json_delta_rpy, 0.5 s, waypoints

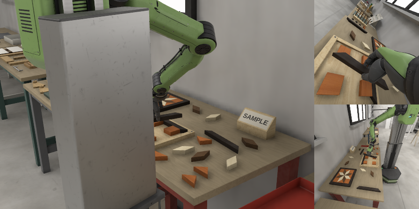R 286 -538 91, -1 -13 -99, 88 -47 5, 19, tips 15 30 124, 24 64 125, 6 64 125, -10 43 56. Base. Camera -783 466 683, 68 -64 -34, -70 -72 -4

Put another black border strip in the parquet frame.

{"arm": {"position": {"x": -65.4, "y": 21.6, "z": -24.0}, "rotation": {"roll": 5.5, "pitch": 3.9, "yaw": 16.8}, "grip": 0.04, "thumb": {"thumb_x": 1.1, "thumb_y": 14.3, "thumb_z": -4.1}, "index": {"index_x": -1.1, "index_y": -7.0, "index_z": -1.9}, "middle": {"middle_x": -0.4, "middle_y": -7.4, "middle_z": -2.7}, "ring": {"ring_x": 0.0, "ring_y": 0.0, "ring_z": -0.1}}}
